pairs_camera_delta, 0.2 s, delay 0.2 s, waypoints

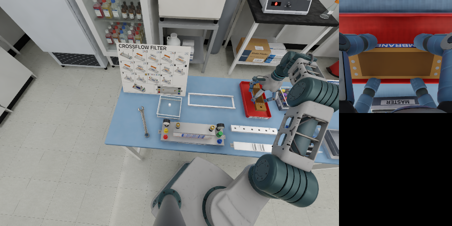R 549 -111 825, -1 46 89, 77 -57 30, 80, tips 0 -49 157, 49 0 157, 0 50 157, -50 0 157. Base. Head 43 62. Camera 745, 0 -46 -89

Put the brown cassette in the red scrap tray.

position x=-1 y=+3 z=+4 rotation rx=+0.1 ry=+0.1 rz=-0.1 grip=-15 thumb thumb_x=+0 thumb_y=+10 thumb_z=-2 index index_x=-16 index_y=-1 index_z=-4 middle middle_x=-2 middle_y=-16 middle_z=-3 ring ring_x=+17 ring_y=-1 ring_z=-4
